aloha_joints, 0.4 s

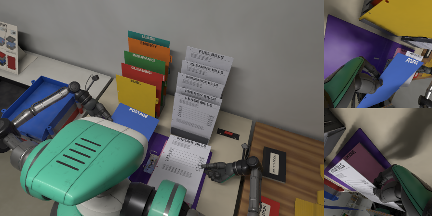R joints 11 62 -5 94 117 -97 85, 384 -276 96, -24 97 4, -5 3 -100, 0, tips 16 41 123, 25 51 124, 7 51 124, -10 43 56, -20 38 55. L joints 46 75 -38 109 127 -78 78, 405 186 195, -42 -90 -9, -34 6 94, 0, tips 15 -42 124, 18 -52 125, 6 -51 124, -10 -42 57, -20 -37 55. Torso joints 202. Base. Camera -153 -252 1137, 59 20 -78, 35 -94 2
[0.805, 1.317, -0.659, 1.899, 2.216, -1.368, 1.360, 0.00, 0.015, -0.042, 0.124, 0.018, -0.052, 0.125, 0.006, -0.051, 0.124, -0.010, -0.042, 0.057, -0.020, -0.037, 0.055, 0.195, 1.078, -0.087, 1.633, 2.033, -1.696, 1.492, 0.00, 0.016, 0.041, 0.123, 0.025, 0.051, 0.124, 0.007, 0.051, 0.124, -0.010, 0.043, 0.056, -0.020, 0.038, 0.055, 0.202, 0.000, 0.000, 0.000]

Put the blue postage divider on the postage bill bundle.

[0.848, 1.255, -0.716, 1.977, 2.150, -1.266, 1.445, 0.00, 0.019, -0.071, 0.109, 0.019, -0.037, 0.119, 0.005, -0.038, 0.117, -0.011, -0.042, 0.057, -0.019, -0.037, 0.055, 0.206, 1.086, -0.122, 1.708, 1.956, -1.642, 1.545, 0.00, 0.019, 0.069, 0.109, 0.020, 0.039, 0.118, 0.005, 0.037, 0.117, -0.010, 0.043, 0.055, -0.019, 0.038, 0.055, 0.203, 0.000, 0.000, 0.000]
